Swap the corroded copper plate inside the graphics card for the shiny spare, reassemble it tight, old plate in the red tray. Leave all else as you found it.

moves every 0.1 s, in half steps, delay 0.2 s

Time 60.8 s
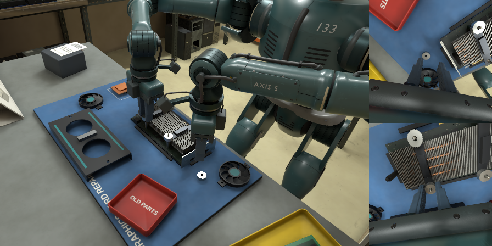C538 R479619407499600500570500429021e474559481 L515611366500600500513500599031e584552336

R498498498500428500500
hold
hold
hold
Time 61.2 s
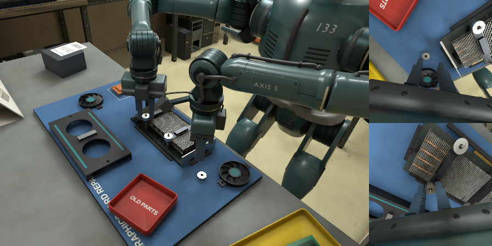C538 R479619407499600500600501494021e474559481 L515611366500600500513500599031e584552336

R500498498500500500510
R500498498500500500505
hold
hold
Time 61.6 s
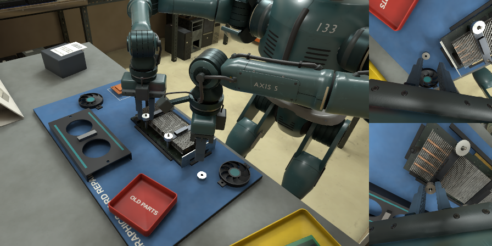C538 R479619407499600500600501496021e474559481 L515611366500600500513500599031e584552336

R500500500500526500508
R500496500500572500500
R500492500500606500500e500492504
R500490500500618502500e502484500
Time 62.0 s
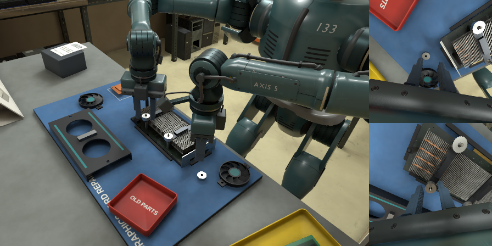C538 R479618407499600500599501489030e474559481 L515611366500600500513500599031e584552336

R500492500500620502500
R500496500500618500500
R500498500500620500500
R500502502500618500500
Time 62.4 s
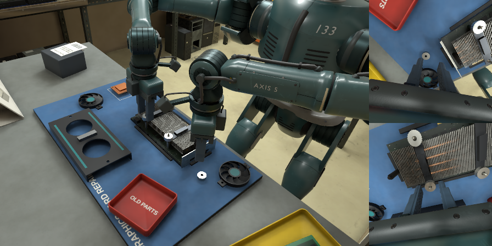C538 R479617406499600500551501414034e474557481 L515611366500600500513500599031e584552336

R500502500500620500500
R500500500498620500500e500494502
R500500500498618500500
R500500500500620500500
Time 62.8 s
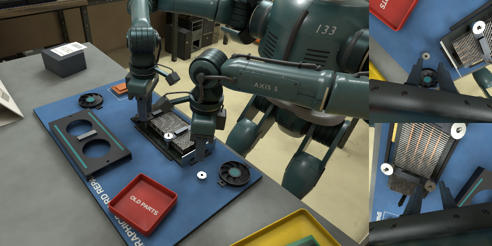C538 R479617407499600500467500406034e474557481 L515611366500600500513500599031e584552336

R500502500500620500500
R500500500500618500500e500494500
R500498500500620500500
R500498500500620500500
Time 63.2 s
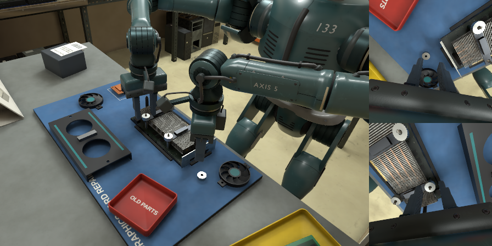C538 R479617407499600500407499464034e474557481 L515611366500600500513500599031e584552336

R500500500500620500500
R500500500500618500500e502490498
R500502500500618500500
R500506500500620502500
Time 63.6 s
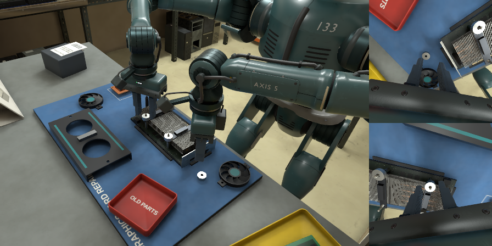C538 R479617407499600500412500548034e474556481 L515611366500600500513500599031e584551336

R500508500500620500500
R500510500500620500500
R500508500500594500466
R500504500500548500500
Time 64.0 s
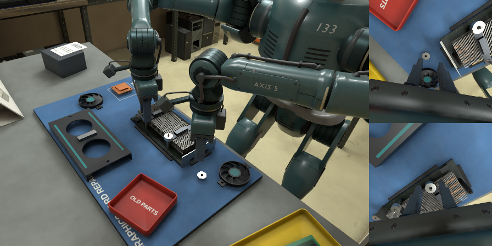C538 R479618407499600500480500598034e475555481 L515611366500600500513500599031e584552336

hold
hold
hold
hold
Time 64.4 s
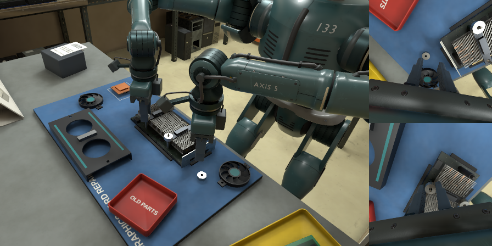C538 R479619407499600500513500599022e475555481 L515611366500600500513500599031e584552336

R500500500500474500500
R500500500500428500500e500498498
R500500500500392500500
R500500500500382500500
R500500500500380500500
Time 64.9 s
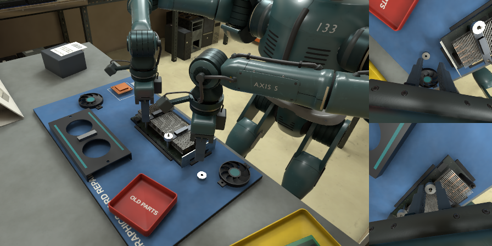C538 R479619407499600500479500598022e475555481 L515611366500600500513500599031e584551336

R500500500500380500500e500500502
R500500500500382500500
R500500500500380500500
R500500500500380500500
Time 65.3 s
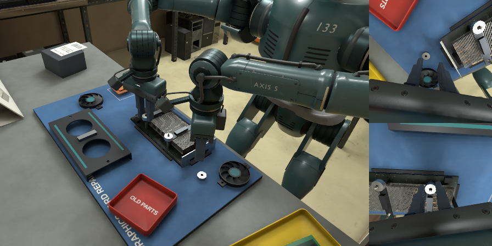C538 R479619407499600500412499547022e474556481 L515611366500600500513500599031e584551336

R500500500500380500500e500500502
R498500500500380500500
R498500500500382500500
R498500500500380500500
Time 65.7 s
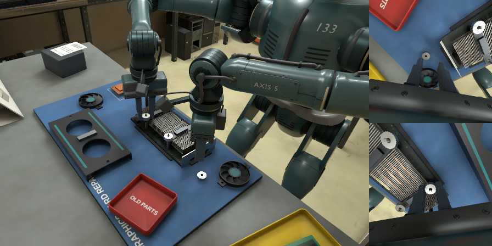C538 R479619407499600500407499462022e474557481 L515611366500600500513500599031e584552336

R498500500500380500500e500498502
R498500500500380500500
R498500500500382500500
R498500500500380500500
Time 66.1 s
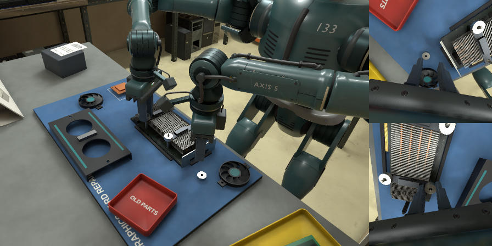C538 R479619407499600500469499405022e474557481 L515611366500600500513500599031e584552336

R498498500500380500500e500500500
R498498500500380500500
R498498498500382502500
R498498498500382500500e500498498
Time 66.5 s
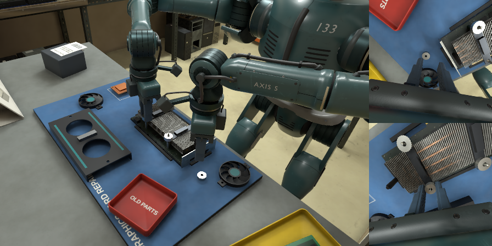C538 R479618407500600500553500415022e474558481 L515611366500600500513500599031e584552336

R498498498500378500500
R498498498500406500500
R498498498500454500500
R500500498500488500510
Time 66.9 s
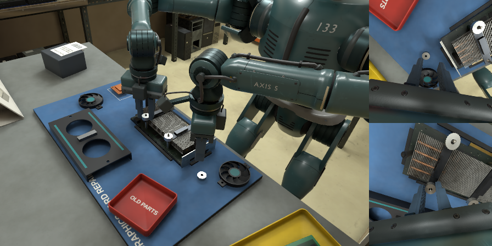C538 R479618407499600500597501476022e474558481 L515611366500600500513500599031e584551336

R500500498498498502505
hold
hold
R500500500500528500504
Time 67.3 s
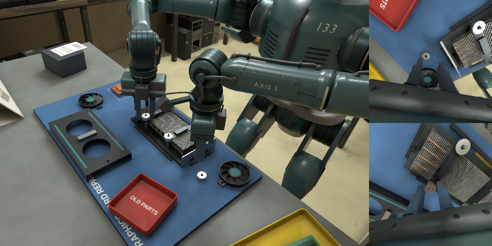C538 R479618406499600500600501496027e474558481 L515611366500600500513500599031e584551336

R500500500500574500500
R500500500500606500500e500496502
R500500500500618500500
R500500500500594500500
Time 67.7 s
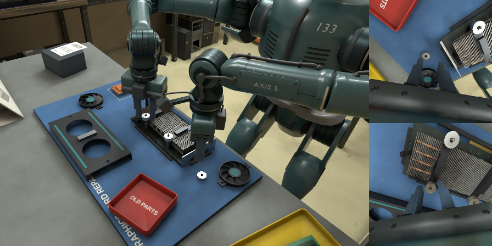C538 R479618407499600500593501463031e474559481 L515611366500600500513500599031e584551336

R500500500500548500500
R500500500500514500469
hold
hold
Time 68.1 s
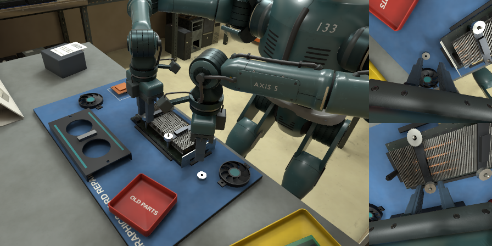C538 R479618407499600500561501421031e474558481 L515611366500600500513500599031e584551336

hold
hold
hold
R500500500500474500500
R500500500500428500500e500498504
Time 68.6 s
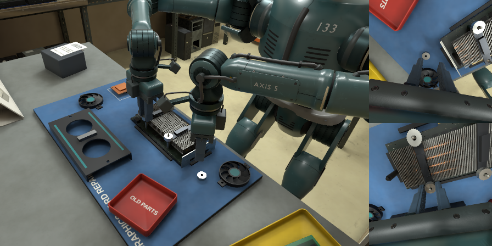C538 R479618407499600500561501421021e474558481 L515611366500600500513500599031e584551336

R500500500500394500500
R500500500500382500500
R500496500500406500500
R500492502500454500500
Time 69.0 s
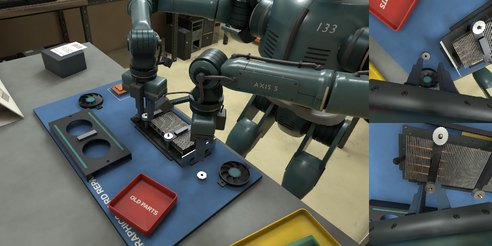C538 R479618406499600500594501465021e474558481 L515611366500600500513500599031e584552336

R500490500500486500500
hold
hold
hold
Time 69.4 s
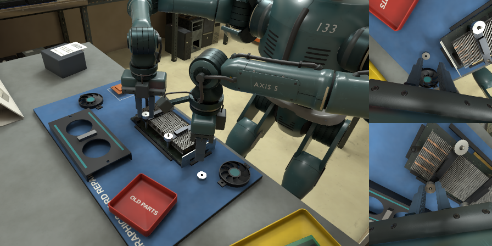C538 R479617407499600500600501496021e474559481 L515611366500600500513500599031e584551336

R500494500 L494500506
R500488500e502486496 L488500512
R500482500e502482498 L480498524
R498476502500502500500e502486498 L470496532
R490468506500514500500e500492508 L460492542
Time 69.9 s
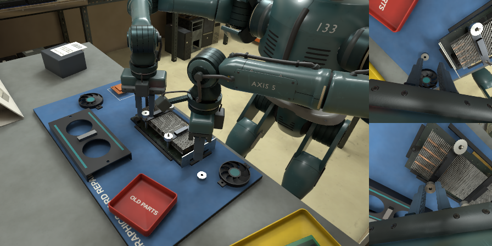C538 R479616407499600500600501496021e474557481 L513611368500600500513500599031e583552337

R474464512500528500500e502488512 L456494546
R444472523500540498500 L455494550
R418486533500548498500 L456498548
R408512537500552500500 L458502544
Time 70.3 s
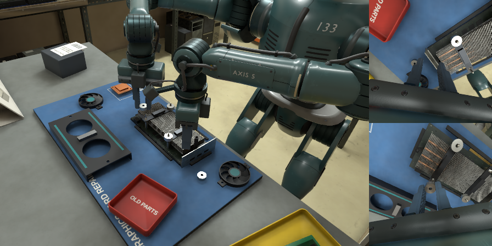C538 R477609408499600500599501486021e475554483 L506610376500600500513500599031e575551345

R410538535500554500500 L466508538
R428558527500554500500 L476508526502500502500
R448562521500552500500 L484506514
R470550512500544502500
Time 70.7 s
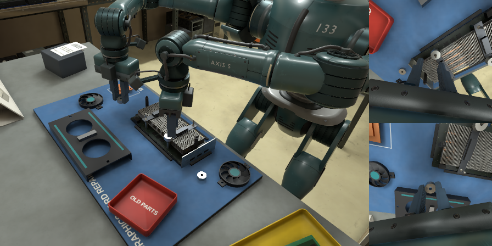C538 R459611415500600500587500451021e475556488 L498611386500600500513500599031e567554355

R486532506500534502500 L498502502
R494516502500520500500
hold
hold
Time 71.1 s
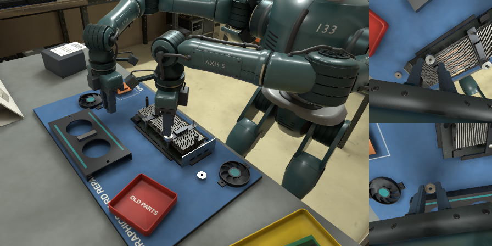C538 R451621418500600500568500427021e475561489 L496611387500600501513499599031e565555357

hold
hold
R500506498 L502506498
R498514498 L502514498500502500500
R498524500502500500500 L500524498e502504498
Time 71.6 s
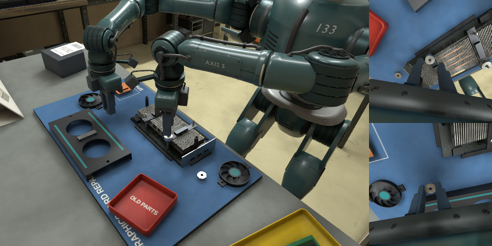C538 R451622418500600500564500423021e475561489 L496612388500600501513499599031e565555357

R500530500 L500528500
R500526500 L500524502
R500520500500500500510 L500520502500500500470
R500510500500500500505 L500510500
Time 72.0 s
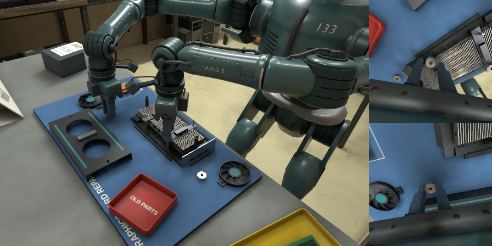C538 R451627418500600500564500423021e475562488 L496616387499600501513499599031e565556356

L500504500
hold
L500500500500492500500
L500500500500450500500
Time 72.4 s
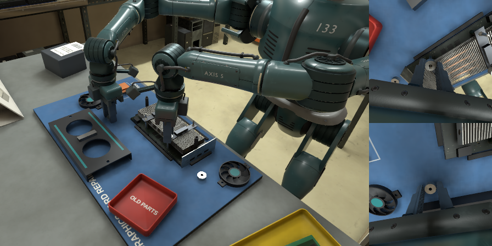C538 R451630418500600501564500423026e475563488 L496618387499600501514499599022e565557356

L500500500500404500500e498496502
L500500500500380500500
L500500500500378500500e500490502
L500500500500378500500
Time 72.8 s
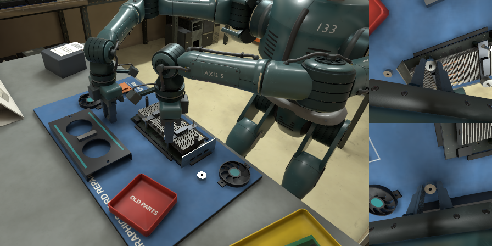C538 R451630418500600500564500423026e475563488 L496618387499600501490499599021e565557356

L500500500500376500500e502486502
L500500500500374500500
L500500500500374500500
L500500500500376500500e502490502
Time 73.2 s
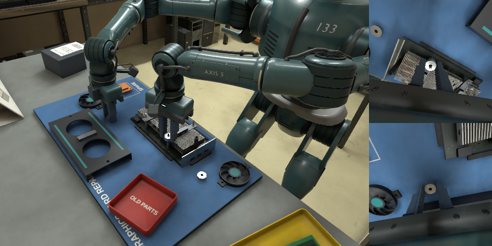C538 R451629418500600500564500423026e475563488 L496618387499600501411499545021e565555357

L500500500500376500500
L500500500500378500500e500488504
L502500498500376500500
L502500498500376500500e500484504
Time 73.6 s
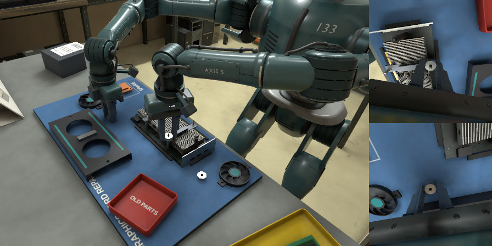C538 R451630418500600501564500423026e475563488 L496618387499600501405500468021e565553357

L502500498500376500500
L502500500500378500500
L502500500500376500500e500484506
L502500500500376500500
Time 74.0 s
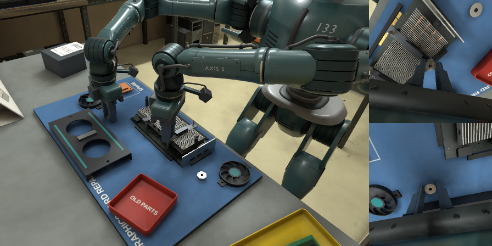C538 R451630418500600500564500423026e475563488 L496618387499600501466501406021e565550358

L502500498500378500500e500482508
L502500498500376500500
L502500498500376500500e500480510
L502500498500376500500
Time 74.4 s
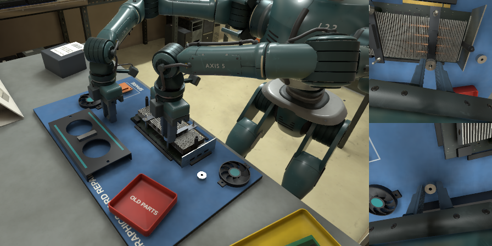C538 R451630418500600500564500423026e475563488 L496618387499600500561501421021e565547360

L502500498500384500500
L502500498500426500500
L502500498500472500510
L502500498500494500505
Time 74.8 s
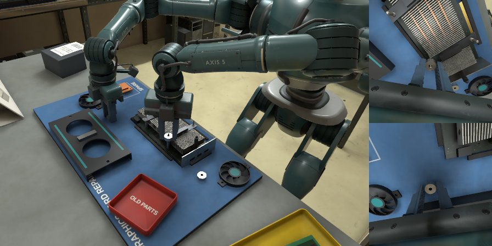C538 R451629418500600500564500423026e475563488 L496618387499600500600501497021e565544362

L500500500500500500500
hold
L500498500500510500508
L500496500500550500500e500502498
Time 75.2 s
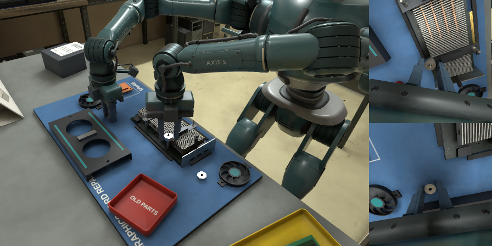C538 R451629418500600500564500423026e475563488 L496618387499600501599501510027e565544361

L500492500500596500500
L500492500500618500500e502508492
L500492500500622500500e502508492
L500494500500622500500e500510494
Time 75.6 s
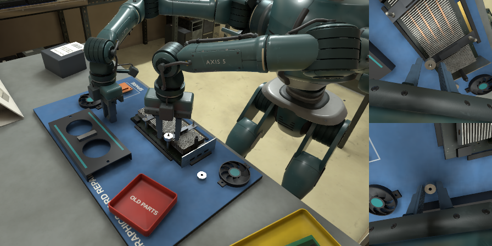C538 R451629418500600500564500423026e475563488 L496617387499600501597501474034e565545361

L500498500500622500500
L500500500500624500500
L500502500500624500500e500514494
L500500500498622500500
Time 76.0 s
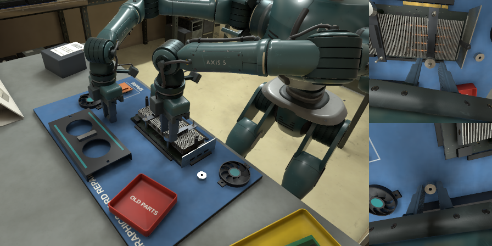C538 R451630418500600501564500423026e475563488 L496616387499600501541501409034e565547359

L500500500498622500500
L500500500500624500500e500510496
L500500500500622500500
L500500500500624500500
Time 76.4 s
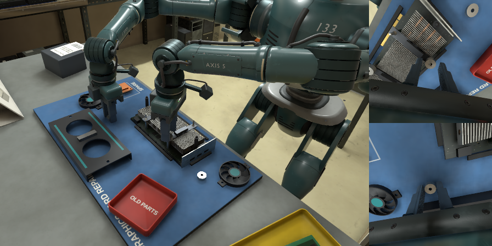C538 R451629418500600500564500423026e475563488 L496616387499600500464500407034e565551358

L500502502500624500500e498512498
L498500500498624500500
L500500500498622500500
L500500500500624500500e500506498
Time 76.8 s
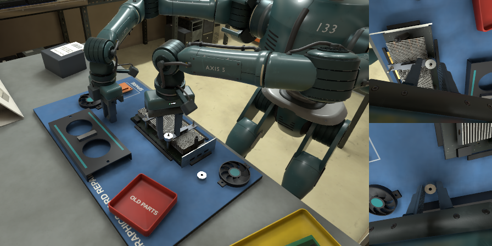C538 R451630418500600500564500423026e475563488 L496616387499600501402499481034e565553357

L500500500500622500500
L500504500500624500500
L500508500500624500500e496512500
L500510500500624500500e498508500
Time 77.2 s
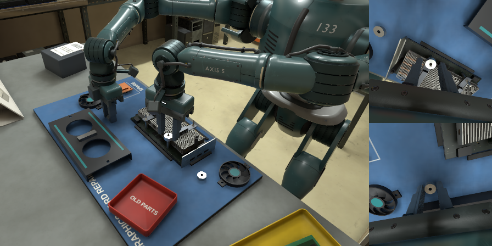C538 R451629418500600500564500423026e475563488 L496616387499600501423499564034e565554356

L500508502498616500466e500508500
L500506500500574500500e498508500
L500502500500530500500
hold
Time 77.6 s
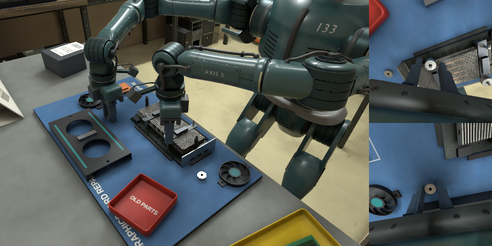C538 R451629418500600500564500423026e475563488 L496618387499600501491499600034e565557356

hold
hold
R500488500 L500500500500450500500
R500476500500506500505 L500500500500400500500
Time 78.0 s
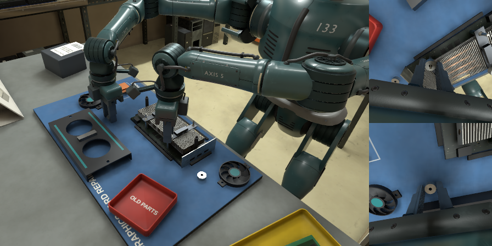C538 R451629418500600500564500423026e475563488 L496618387499600501514500599022e565557356

R500476500500530500500 L500500500500378500500e500494502
R500484500500560500500 L500500500500376500500
R502484504500588500500e502488506 L500500500500378500500e500490502
R504480506500606500500 L500500500500378500500
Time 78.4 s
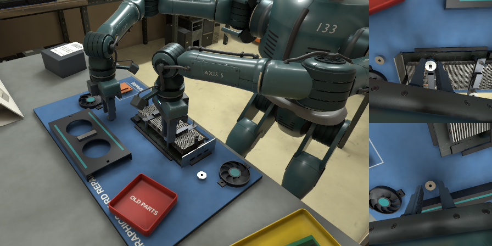C538 R451626418500600500552500415031e475562488 L496618387499600500448499585022e565557356

R506480510500616500500 L500500500500376500500e502488502
R508482514502616500500 L500500500500376502500
R510482516502618500500 L500500500500374502500e502488500
R510482514500618500500 L500500500500376500500
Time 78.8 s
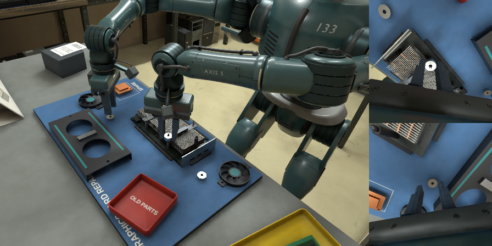C538 R452622420500600500478500402031e475560490 L496618387500600501401500513022e565555357

R510486516500618500500 L500500500500378500500e500488504
R510486518502618500500 L500500498500378500500
R510486520502616500500 L502500498500378500500e500484504
R510486518500618500500 L502500498500376500500
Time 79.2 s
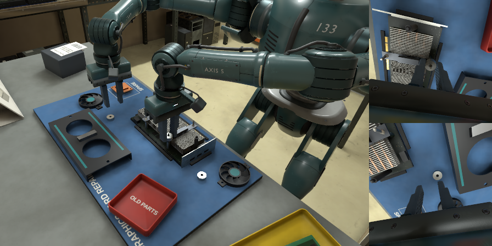C538 R454618423500600500412500453031e476559494 L496618387499600501428500430022e565553357

R512488518500618500500e506490522 L502500500500374500500
R512488518500618500500e506490520 L502500500500376500500e500484506
R512488518500618500500e506496522 L502500500500376500500
R512488520502618498500e506498522 L502500498500376500500
